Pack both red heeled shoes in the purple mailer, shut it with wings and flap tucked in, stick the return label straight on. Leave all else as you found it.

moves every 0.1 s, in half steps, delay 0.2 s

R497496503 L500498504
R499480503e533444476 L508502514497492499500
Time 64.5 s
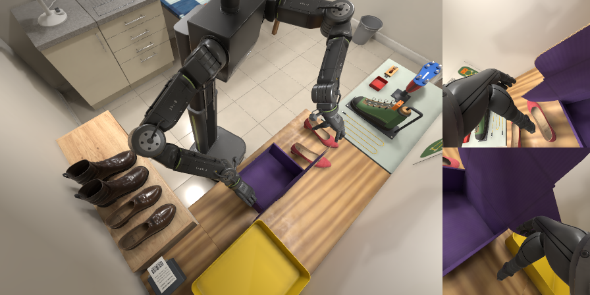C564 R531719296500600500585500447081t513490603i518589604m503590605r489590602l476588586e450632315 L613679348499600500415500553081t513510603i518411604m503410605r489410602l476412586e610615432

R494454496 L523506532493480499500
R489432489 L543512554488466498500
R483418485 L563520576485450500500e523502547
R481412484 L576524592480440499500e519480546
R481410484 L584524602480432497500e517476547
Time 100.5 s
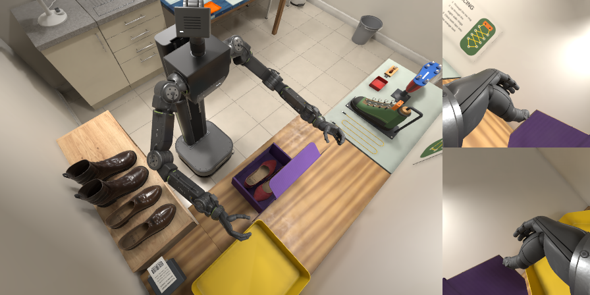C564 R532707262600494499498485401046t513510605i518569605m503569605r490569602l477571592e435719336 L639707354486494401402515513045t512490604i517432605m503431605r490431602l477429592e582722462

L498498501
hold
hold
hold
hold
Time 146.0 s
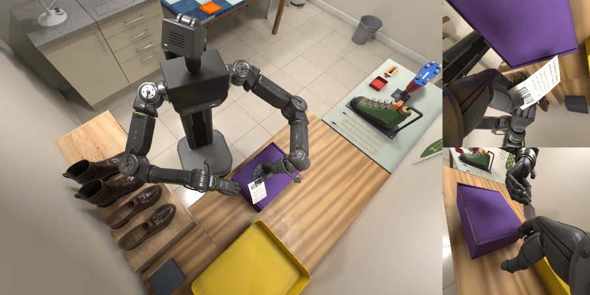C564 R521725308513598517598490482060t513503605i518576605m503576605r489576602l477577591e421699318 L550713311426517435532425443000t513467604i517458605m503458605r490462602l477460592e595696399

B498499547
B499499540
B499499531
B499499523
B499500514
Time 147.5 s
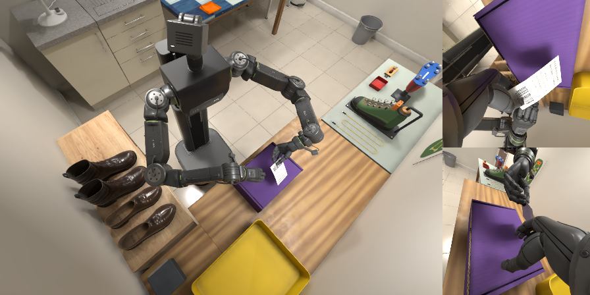C564 R545726318510598519599490502053t513506605i518572605m503572605r489573602l477573592e445699311 L569716329438520424540425448000t513467604i517458605m503458605r490462602l477460592e597695424

R566514454t500504500i500495500m500495500r500495500l500496500 L479560517504508494500e503488501
R566512465t500504500i500495500m500495500r500495500l500495500 L480554521e503494507
R565512480t500504500i500495500m500495500r500495500l500495500 L482546520e501502508
R565512496t500504500i500495500m500495500r500495500l500496500 L485542517
R559512513t500504500i500495500m500495500r500495500l500495500 L488536513
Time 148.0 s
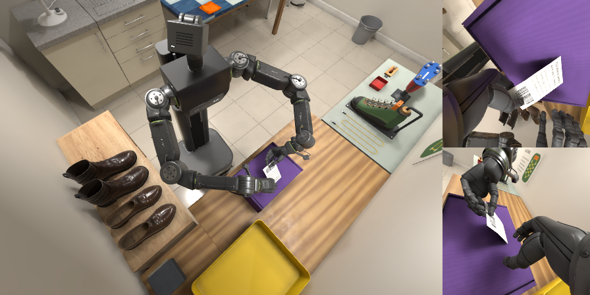C564 R560729308510598520599490502041t513512605i518565605m503565605r489566602l477566592e461698314 L564729332435524428535425444000t513467604i517458605m503458605r490462602l477460592e598693425

R555510523t500504500i500495500m500495500r500495500l500495500 L489532511
R549506532t500504500i500495500m500495500r500495500l500495500 L492522507
R546504535t500505500i500495500m500495500r500495500l500495500
R543506537t500505500i500495500m500495500r500495500l500495500
R539506534500502500500t499505500i500495500m500495500r500495500l500495500
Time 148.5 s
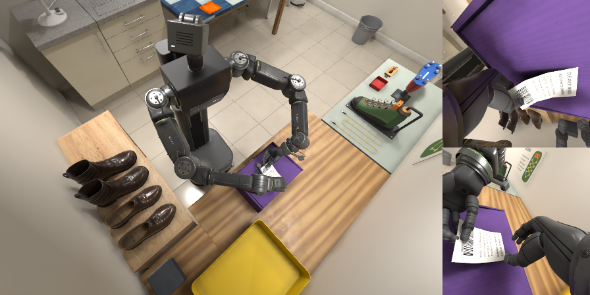C564 R573732313510598519599490502027t513518605i517557605m503558605r489558602l477559592e473698320 L563736334435524428535425444000t513467604i517458605m503458605r490462602l477460592e597695426

R527504524t499505500i500495500m500495500r500495500l500495500
Rt500505500i500495500m500495500r500495500l500495500
Rt500505500i500495500m500495500r500495500l500494500
Rt500505500i500495500m500495500r500495500l500494500
Rt500505500i500494500m500495500r500495500l500494500
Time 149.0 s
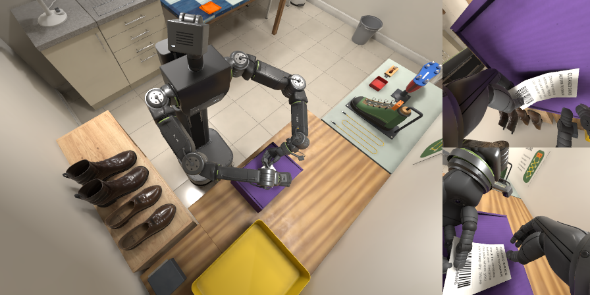C564 R578733317510598519599490501013t513525605i517550605m503550605r489550602l476551592e478697323 L563736334435524428535425444000t513467604i517458605m503458605r490462602l477460592e597695426

Rt500506500i500494500m500495500r500495500l500495500
Rt500506500i500495500m500495500r500495500
R494500502t500506500
R486516512t500506500
R477534522t500505498i500496499m500498499
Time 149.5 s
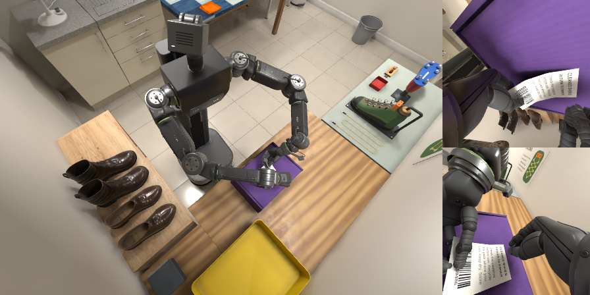C564 R578733317510598519599490501000t513533605i518543606m503543606r489543602l476544592e478697323 L563736334435524428535425444000t513467604i517458605m503458605r490462602l477460592e597695426

R474546526t501507497i500495498m500498499 Lm500505497
R477546522t501505498i500496499
R486536514
R492528507
R497516503
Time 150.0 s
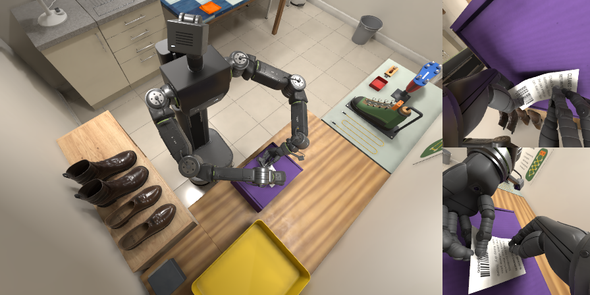C564 R574741321510598519599490501000t513535604i518543606m503541605r489542602l476544592e473703322 L563736334435524428535425444000t513467604i517458605m503459604r490462602l477460592e597695426

hold
hold
hold
hold
hold
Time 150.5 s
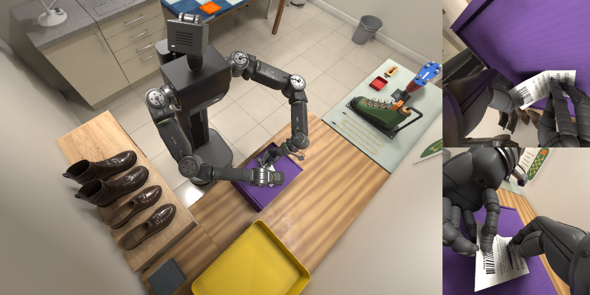C564 R575743322510598519599490501000t513535604i518543606m503540604r489542601l476544592e473704322 L563736334435524428535425444000t513467604i517458605m503459604r490462602l477460592e597695426

hold
hold
hold
hold
hold
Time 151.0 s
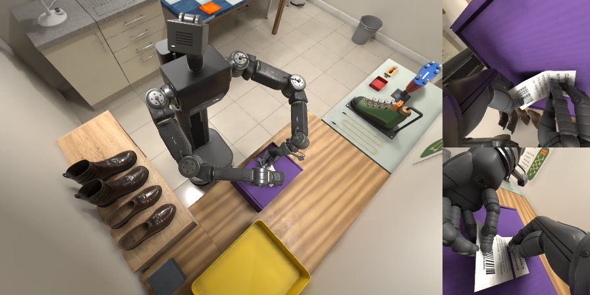C564 R575743322510598519599490501000t513535604i518543606m503540604r489541601l476544592e473704322 L563736334435524428535425444000t513467604i517458605m503459604r490462602l477460592e597695426

hold
hold
hold
hold
hold
